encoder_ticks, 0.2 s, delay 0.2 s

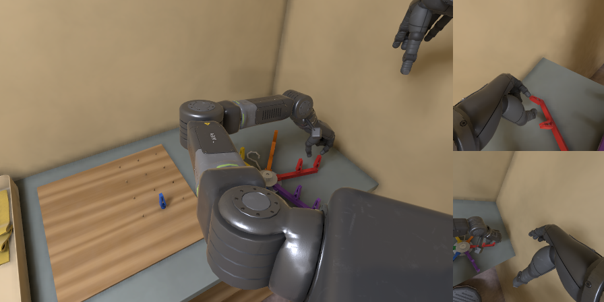R joints 126 9 -82 84 -92 97 -105, 435 44 505, -1 0 -100, 100 0 -1, 96, tips 15 -12 123, 21 106 124, 4 106 125, -13 107 122, -28 104 102. L joints 74 36 -86 77 92 -45 -22, 562 122 99, 0 -2 -100, -55 83 -2, 17, tips 15 -24 124, 15 -69 125, 7 -43 68, -10 -41 60, -22 -40 54. Torso joints 388. Base. Camera -176 200 741, 69 21 -69, 33 -94 4
3483,2151,1109,3004,1007,3157,850,96,15,-12,123,21,106,124,4,106,125,-13,107,122,-28,104,102,2887,2461,1068,2922,3100,1533,1797,17,15,-24,124,15,-69,125,7,-43,68,-10,-41,60,-22,-40,54,388,0,0,2048

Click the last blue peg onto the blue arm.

3483,2151,1109,3003,1007,3157,849,96,15,-12,123,21,106,124,4,106,125,-13,107,122,-28,104,102,2845,2658,1122,3035,3283,1408,1444,15,14,-25,125,15,-68,126,6,-43,74,-10,-41,64,-21,-39,58,387,0,0,2048
